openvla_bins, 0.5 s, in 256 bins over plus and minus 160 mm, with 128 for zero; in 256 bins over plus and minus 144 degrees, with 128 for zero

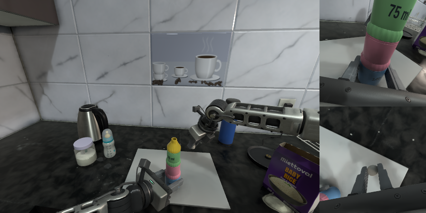R 144 164 583, -23 72 65, 84 -19 51, 23. L 48 249 479, 72 1 70, 67 26 -69, 51. Base. Camera 441, 0 -94 -35

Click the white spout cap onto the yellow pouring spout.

117 37 79 128 132 129 30 128 128 128 128 128 128 97 128 128 128
